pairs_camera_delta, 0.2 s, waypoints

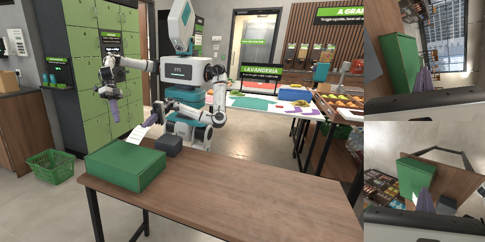R -331 -5 1002, 25 96 -11, 37 1 93, 0. L -184 28 970, -43 50 -75, -7 -85 -53, 0. Base. Camera 558, 2 -93 -36

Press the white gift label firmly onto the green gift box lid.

R: position x=+1 y=+0 z=+0 rotation rx=-0.1 ry=+0.0 rz=+0.0 | L: position x=+0 y=-1 z=+0 rotation rx=-0.7 ry=-0.2 rz=+0.3 grip=-1 | base forward=+51 left=+0 turn_left=+0.0
